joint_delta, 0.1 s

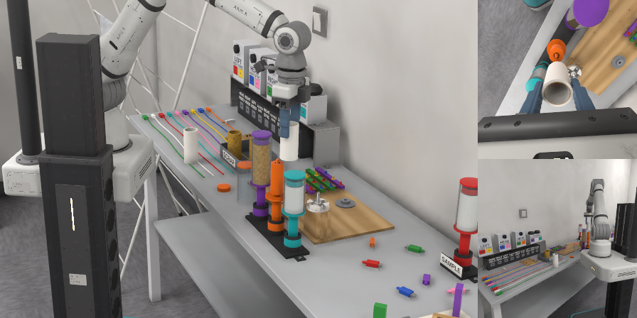R joints 111 29 86 0 65 0, -144 -540 293, 0 1 -100, 94 -35 0, 43. Torso joints 518. Base. Camera -1940 -694 919, 92 14 -36, 15 -99 0

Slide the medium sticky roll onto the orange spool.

R500491515500494500499 B500500500
